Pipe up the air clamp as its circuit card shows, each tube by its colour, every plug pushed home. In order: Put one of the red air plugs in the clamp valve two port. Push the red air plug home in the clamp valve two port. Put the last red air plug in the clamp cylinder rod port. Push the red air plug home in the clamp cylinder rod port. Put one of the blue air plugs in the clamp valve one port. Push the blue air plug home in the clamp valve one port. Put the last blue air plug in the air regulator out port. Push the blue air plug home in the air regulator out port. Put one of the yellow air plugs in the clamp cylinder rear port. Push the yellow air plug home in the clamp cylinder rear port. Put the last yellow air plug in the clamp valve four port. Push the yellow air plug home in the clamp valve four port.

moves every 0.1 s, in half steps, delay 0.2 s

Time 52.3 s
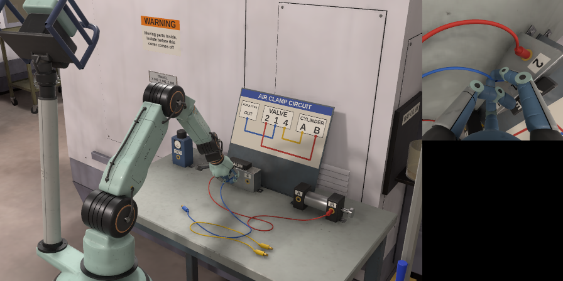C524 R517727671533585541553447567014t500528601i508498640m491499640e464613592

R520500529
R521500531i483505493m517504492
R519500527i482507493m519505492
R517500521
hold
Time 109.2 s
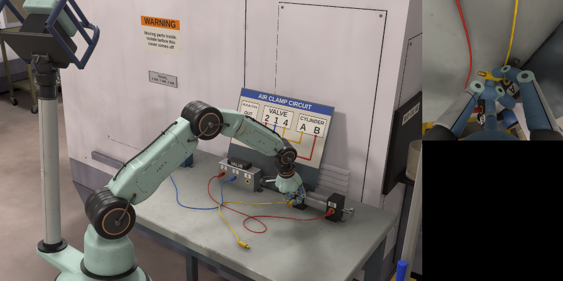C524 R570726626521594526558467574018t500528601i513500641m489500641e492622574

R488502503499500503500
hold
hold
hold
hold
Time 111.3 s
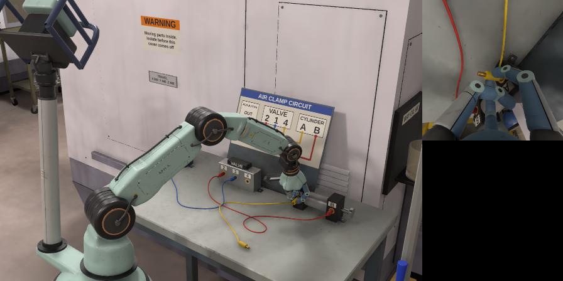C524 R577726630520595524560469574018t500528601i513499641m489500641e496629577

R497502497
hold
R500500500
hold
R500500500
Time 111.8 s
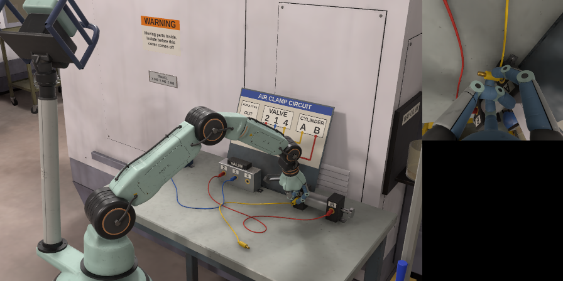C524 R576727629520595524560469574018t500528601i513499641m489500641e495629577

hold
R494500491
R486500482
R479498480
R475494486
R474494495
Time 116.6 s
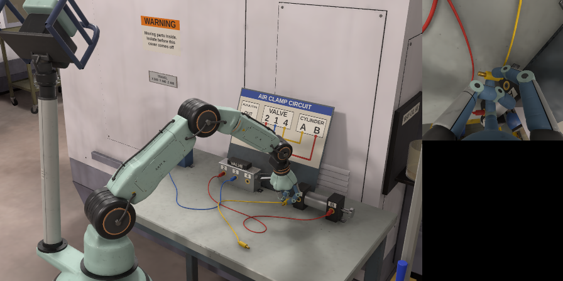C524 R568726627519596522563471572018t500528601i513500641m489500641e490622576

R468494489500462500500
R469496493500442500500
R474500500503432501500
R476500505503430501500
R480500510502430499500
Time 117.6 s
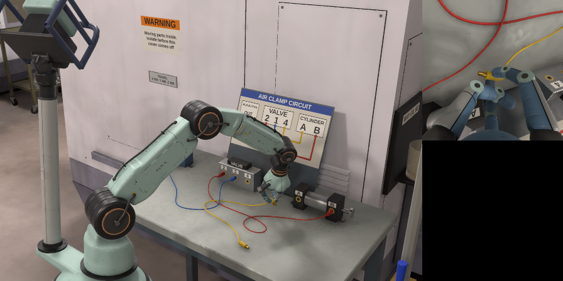C524 R555725628489595528466470589018t500528601i513500641m489500641e493625575

R482506520500430500500
R481510523501430502500
R479516523501430502500
R481522523501434502500
R486530519501452502500
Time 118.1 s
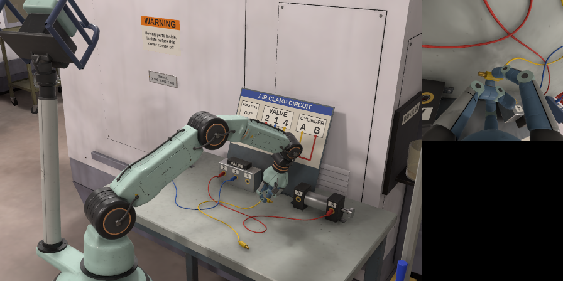C524 R548728635471595514416468543018t500528601i513500641m489500641e497636581

R491536510500474500500
R495532504502488499500
R498520501
R499510498
R500504500
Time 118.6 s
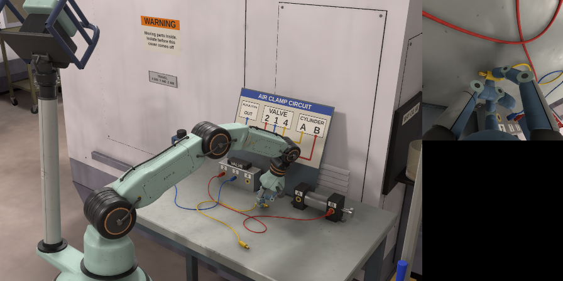C524 R547735636468594509409467526018t500528601i512500641m489500641e499645586

hold
hold
Ri488500493m512500494
Ri509506498m491506498
hold
Rt500500501i509506498m491506498
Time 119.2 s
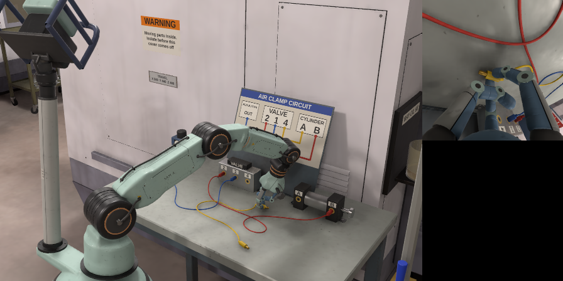C524 R547736636468594509409467526018t500528601i513501641m489500641e499645586

Ri512508501m487508502
Ri507507505m492508505
Ri501505505m497505505
Ri497502504m502502504
Ri497501503m502501503
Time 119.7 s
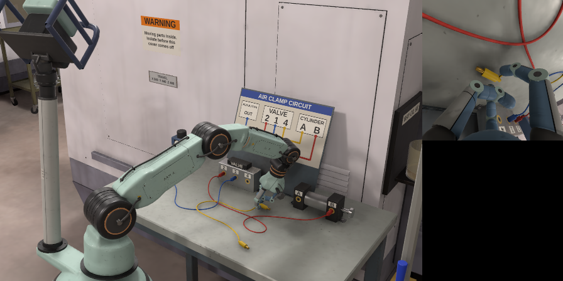C524 R547736636469595509409467526040t500528602i526511642m475511642e499645586

hold
Rm500501502
Ri499500501
R500496500
R500470500500502500500m501500500
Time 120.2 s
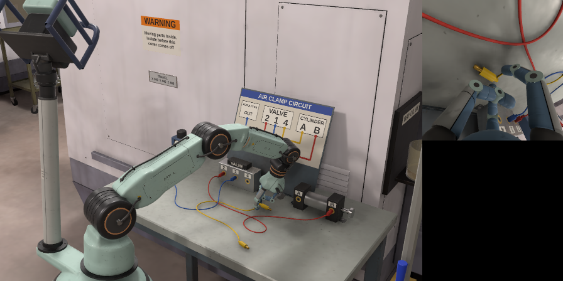C524 R547736636469595509409467526039t500528602i523513646m476513647e499645586

R499446498500510500500
R498448494501542502500
R494466491501572504500
R494474491501586502500
R493478492501588502500
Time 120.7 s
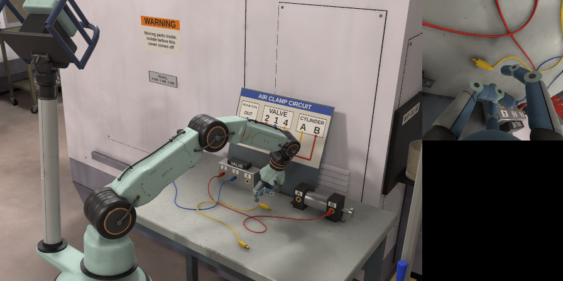C524 R546725636472594519422466552038t500528602i523513646m477513647e496633581

R491482493503588501500
R491484495503586501500
R490484497503588501500
R489484500503586501500
R489484500503586501500
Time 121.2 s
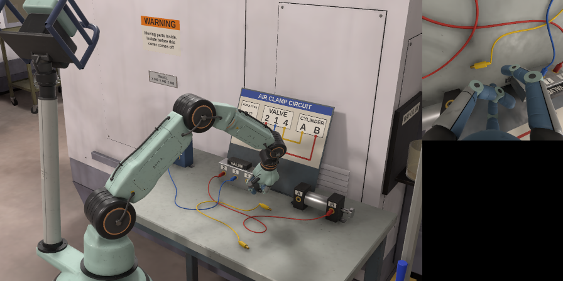C524 R544720635498593536495464593038t500528602i523513646m477513647e485615574

R492486501502582499500
R493488503502572499500
R495488504502564499500
R495490504502558499500
R495492504501552497500
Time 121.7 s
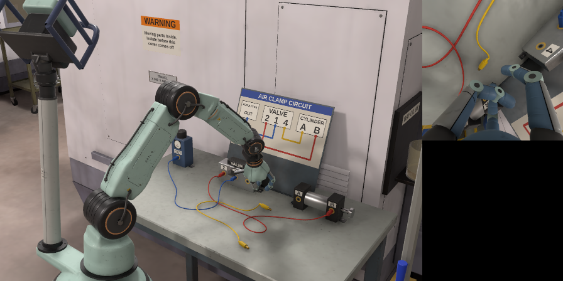C524 R543716635523592531555462574038t500528602i523513646m477513647e474606574

R499492503501548497500
R500492504500548500500
R501494504500550500500
R503496503501552497500
R504502505501556497500
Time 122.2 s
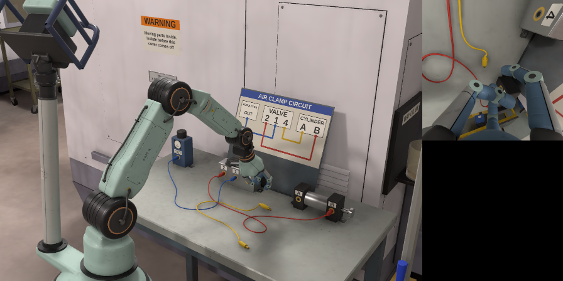C524 R543714636534592519580461545038t500528602i523513646m477513647e470605576

R507508506499562498500
R506516509499570498500
R504520509501576497500
R503518507500570496500
R502518506499556496500
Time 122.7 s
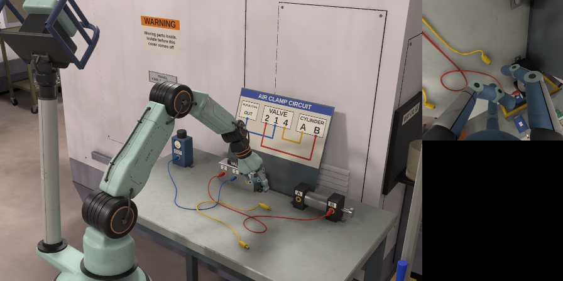C524 R545717637541591495591459490038t500528602i523513646m477513647e471612585

R501520504499534498500
R501520502502514499500
R503512501
R502508499500500500500
hold
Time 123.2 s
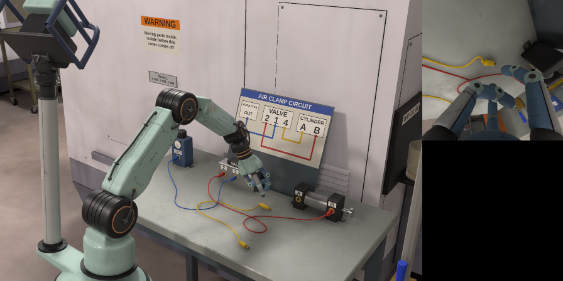C524 R545722637539591484584458465038t500528602i523513646m477513647e473618591

hold
hold
hold
R501516497507504517500
R504534494515506533500
R507542495517506536500
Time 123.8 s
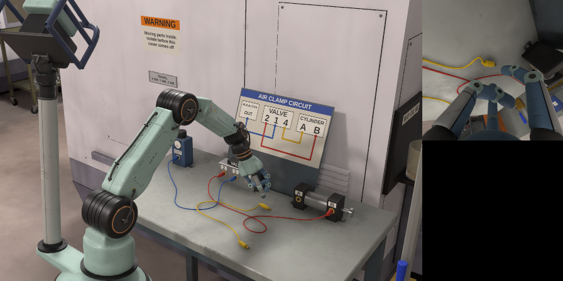C524 R545724637535593485585462464038t500528602i523513646m477513647e475619591

R505544496514504531500
R504540499509502518500
R502534499506502509500
R500524500
R500514500500500500500
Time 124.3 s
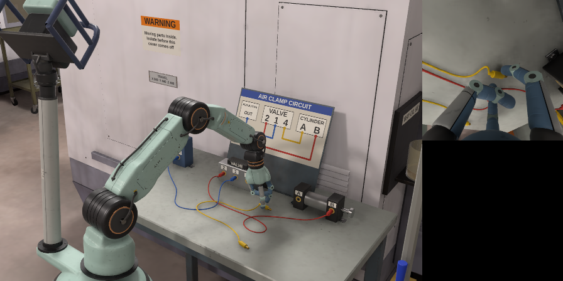C524 R546734637513599494590485458038t500528602i523513646m477513647e483626590

R500506500
R500506500i501501500
hold
Ri501502501m500500501
R500504500
R501494497i501502502m500500502
R503484497
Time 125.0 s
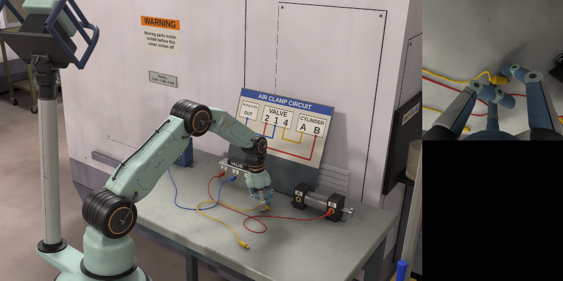C524 R545736637513599494589486458038t500528602i523513646m477513646e484627590

R504484499i499499499m500500499
R502492499
Rm500500499
hold
Ri492495500m509495500
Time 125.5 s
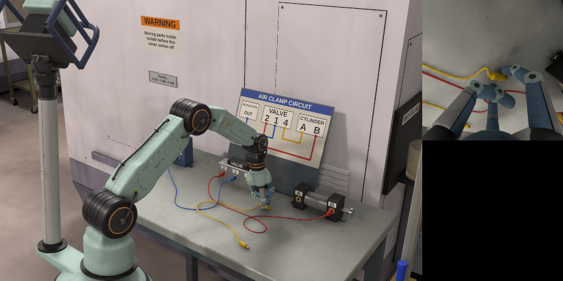C524 R546734636513599494589486458038t500528602i522513646m477513646e483626589

Ri484490494m516490494
Ri482489492m519489491
Ri482489490m519489489
Ri482491488m518491487
Ri481493487m519493487
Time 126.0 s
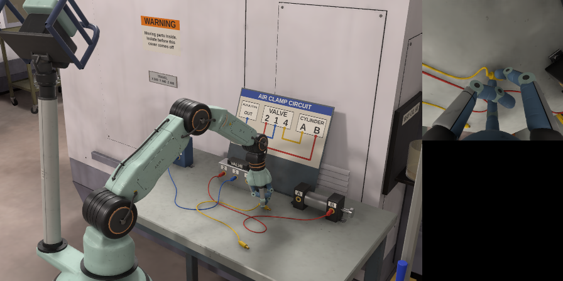C524 R546734636513599494589486458019t500528602i512503643m489503642e483626589

Ri481496488m519496488
Ri481498489m518498489
Rt500500499i481499489
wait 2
Ri509505498m491505498
Rt500500501
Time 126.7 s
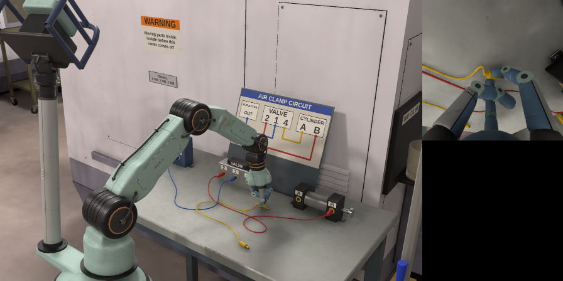C524 R546734636513599494589486458018t500528601i512500642m488500642e483626589

Rm491505498
Ri512508502m488509502
Ri507508505m493508505
Ri503507505m497506505
Rt500500499i499504504m501503504
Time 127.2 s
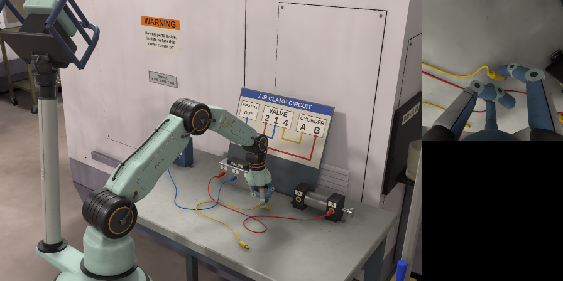C524 R546734636513599494589486458037t500528602i524509642m476510641e483626589

Ri498502503m502501503
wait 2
Ri499500500
Rt500500501
R500502500499498496500
R495508498491490478500
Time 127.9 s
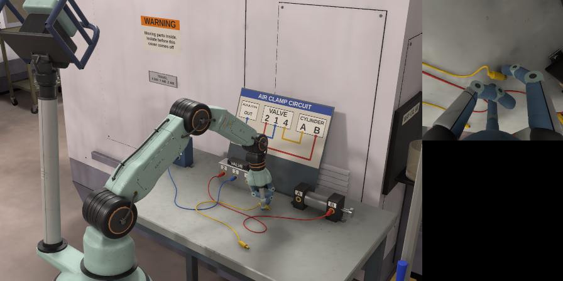C524 R546734636513599494589486458038t500528601i524513647m477513646e483626589

R490514497485480461500
R490514502485480463500
R493510503490486474500
R498506501494492485500
hold
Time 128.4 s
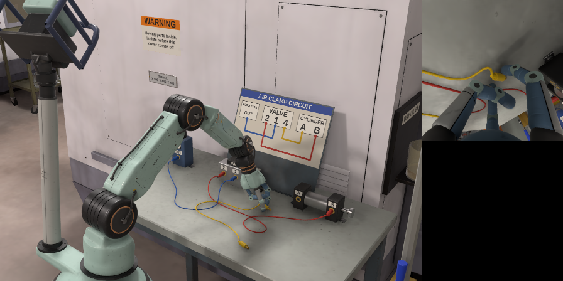C524 R545736636538592488587460472038t500528602i523513646m477513646e477623593

hold
hold
Ri491495502m510495501
Ri482490492m518490492
Ri481489491m519490491
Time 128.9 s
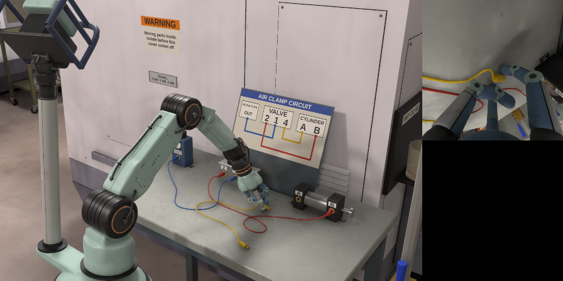C524 R545737636540591488587458474038t500528602i523513646m477513646e476623593

Ri481489488m519489488
Ri481491487m519492487
Ri480494487m520495487
Ri480497488m520498488
Ri480499489
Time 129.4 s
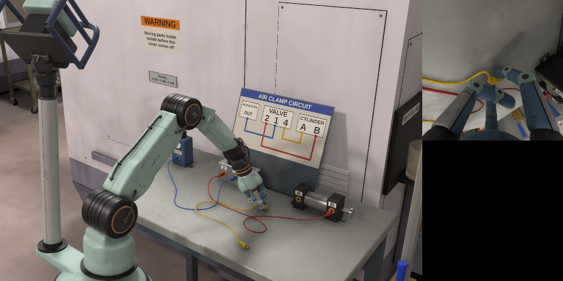C524 R545737636540591488587458474019t500528602i512501642m488501641e477623593

Rt500500499
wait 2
Ri509506498m491506498
Rt500500501
Ri508506498m492507498
Ri511508500m489508500
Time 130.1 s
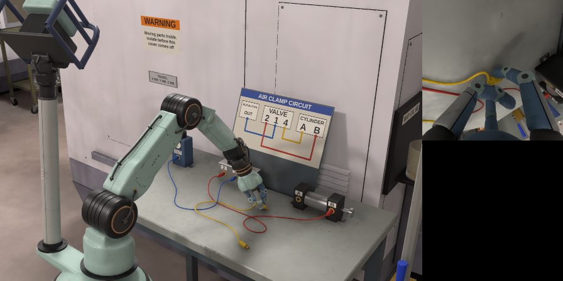C524 R545737636540591488587458474021t500528601i514503640m486503639e477623593

Ri508507504m492507504
Ri503505505m497504505
Rt500500499i497501504m503501504
Ri497501504m503500504
Rt500500499m501501503
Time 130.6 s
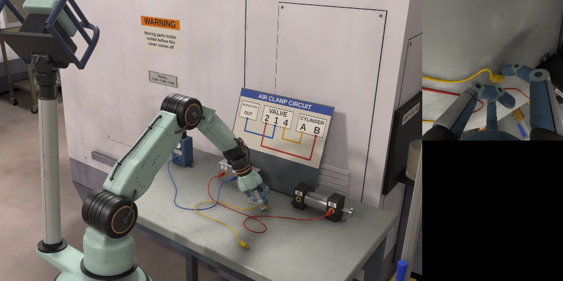C524 R545737636540591488587458474040t500528602i525512643m475512642e477623593

Rm500501503
hold
Rt500500501i500500501
R500498500501504504500
R503492501509518522500
R503488503517530538500
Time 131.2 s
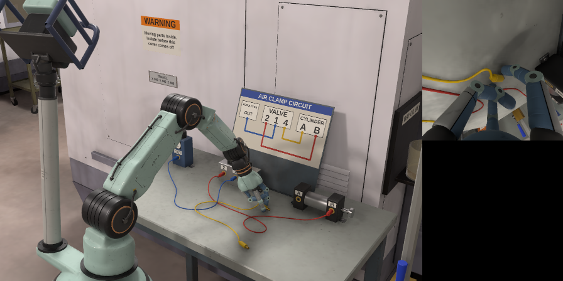C524 R545737636540591488587458473038t500528602i523513646m477513647e477623593

R504488505517528536500
R503490503513520527500
R501496502508510514500
hold
hold
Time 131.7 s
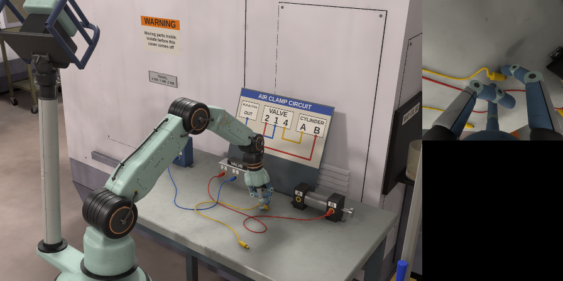C524 R545734637513599493586486451038t500528602i523513647m477513647e483626590

hold
Ri490495501m511494500
Ri481489491m519489491
Ri480489490m519489490
Ri481489488m519489488
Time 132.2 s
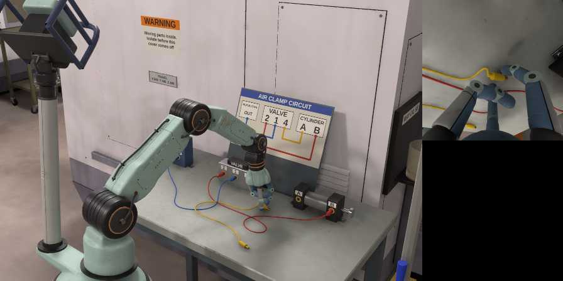C524 R545734637512599494586486451027t500528602i516509647m485509646e483626590

Ri481492487m519492487
Ri480495487m520495487
hold
Ri480498488m520499488
Rt500500499
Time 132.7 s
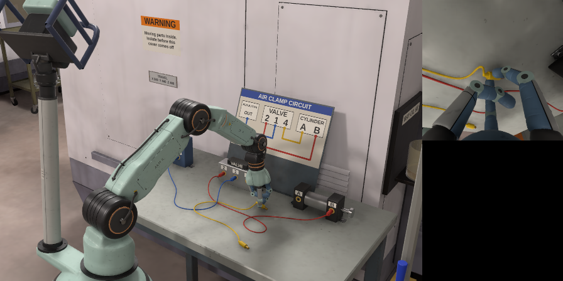C524 R545734637512599494586486451019t500528602i512501642m488500642e483626590

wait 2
R499478498498498501500
R499458496497490499500
R499444487497464493500
R502442478497440486500
R513450467497432486500
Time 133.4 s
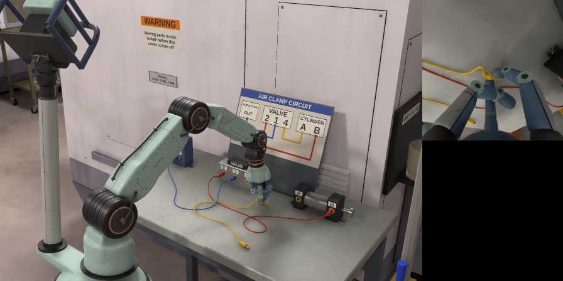C524 R545728636514599493589485458019t500528601i512501642m488500642e480621587

R522464459497430486500
R532482457500430485500
R538494455502432484500
R539502459504440488500
R537508468503446490500
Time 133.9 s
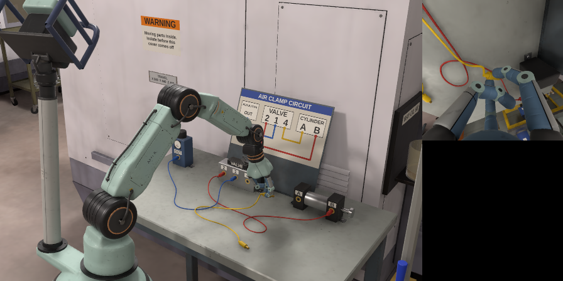C524 R551718626528596507594471520019t500528601i512501642m488500642e476609576

R533516476504452490500
R530522484505458491500
R528530493506460493500
R526532505506460493500
R526528516504466494500
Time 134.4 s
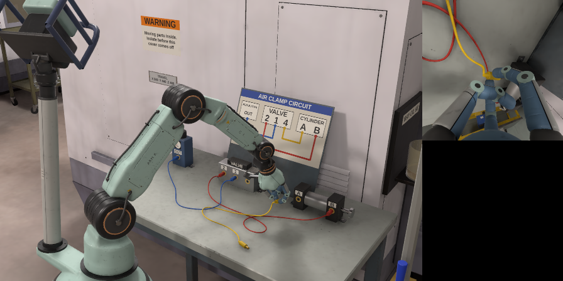C524 R560722620530592525572461557019t500528601i512501642m488500642e482611571

R527522524503476497500
R522514523503488497500
R516506519
R510500513
R505500507500500500500
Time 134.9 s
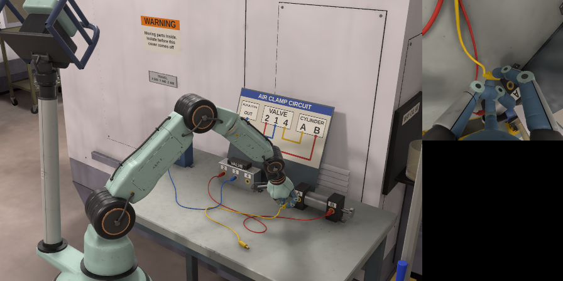C524 R568728625527590534556457570019t500528601i512501642m488500642e489618572

hold
hold
hold
R509494496
R521490494500498500500
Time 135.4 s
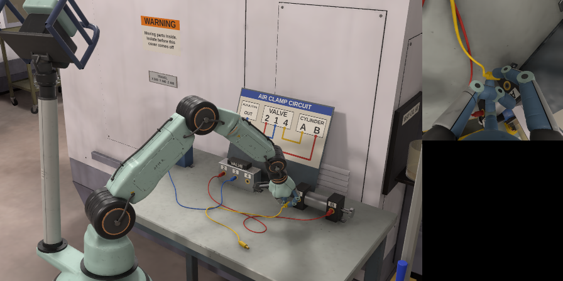C524 R568728626527590534556457570019t500528601i512501642m488500642e489619573

R525490497498498501500
R520494501
R513496506
R510498509
R509500512
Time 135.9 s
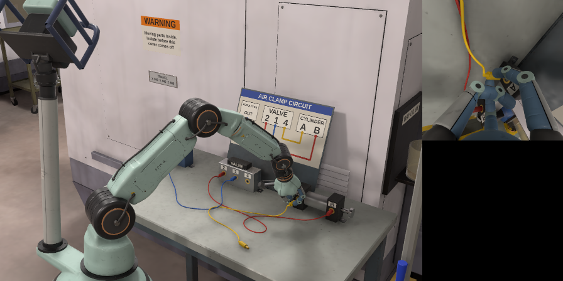C524 R573726626526591533556458571019t500528601i512501642m488500642e492621573

R509500512
R508500510
R509500512
R510500513
R512500515
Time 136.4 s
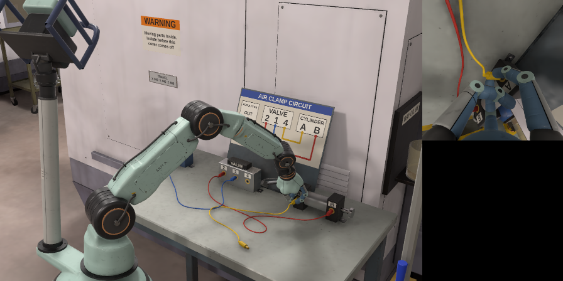C524 R576726629526591533556458571019t500528601i512500642m488499641e493623574

R510502513
hold
R503500501
R499498498
R499498498
